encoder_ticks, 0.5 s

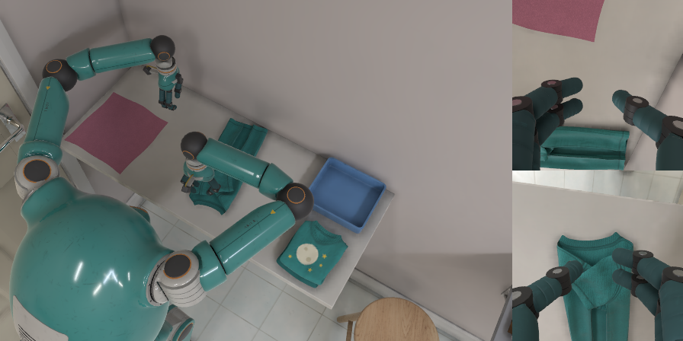R joints 107 49 -69 123 95 -92 -4, 367 -49 917, 0 0 -100, -20 98 0, 28, tips 0 -23 145, 12 22 147, -12 22 147. L joints 105 62 -69 83 95 -94 -123, 576 218 935, 0 -1 -100, 98 21 0, 28, tips 0 23 145, 12 -22 147, -12 -22 146. Torso joints 413. Base. Camera -169 -593 2280, 43 28 -86, 56 -83 1
3269,2608,1266,3451,3131,1002,2004,28,0,-23,145,12,22,147,-12,22,147,3238,2752,1263,2997,3129,984,651,28,0,23,145,12,-22,147,-12,-22,146,413,0,0,2048

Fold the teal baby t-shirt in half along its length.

3224,2601,1234,3433,3069,1027,1979,29,0,-24,145,12,22,147,-12,22,147,3238,2752,1263,2997,3129,983,651,29,0,24,146,12,-23,147,-12,-23,147,413,0,0,2048
